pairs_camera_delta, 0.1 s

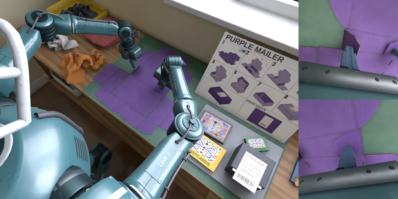R 65 -61 895, -13 37 92, 78 62 -14, 0. L -77 -174 926, 14 57 81, 76 46 -46, 0. Base. Camera 1480, -4 -52 -85

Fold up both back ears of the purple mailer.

R: position x=-1 y=+3 z=+5 rotation rx=+0.0 ry=-0.1 rz=+0.0 | L: position x=+16 y=+21 z=+12 rotation rx=-2.8 ry=+2.8 rz=-1.6 | base forward=+0 left=+0 turn_left=+0.0
